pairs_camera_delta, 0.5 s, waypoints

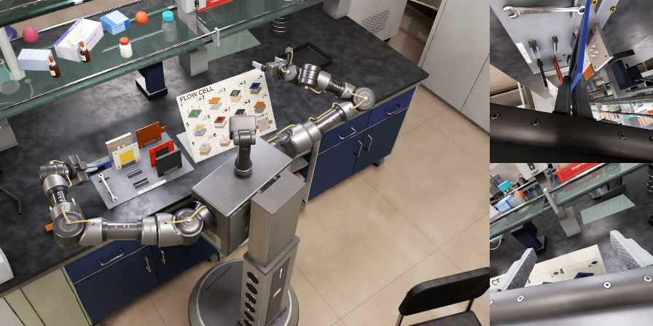R 94 -446 2166, -55 -42 72, 84 -25 49, 110. L -608 20 1968, 41 -10 91, -46 -88 11, 4. Base. Camera 1710, 3 -65 -76

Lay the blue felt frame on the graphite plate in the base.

R: position x=+0 y=+0 z=+0 rotation rx=+0.0 ry=+0.0 rz=+0.0 | L: position x=-57 y=+106 z=-42 rotation rx=+29.5 ry=-12.4 rz=+11.6 grip=-4 | base forward=+0 left=+0 turn_left=+0.0
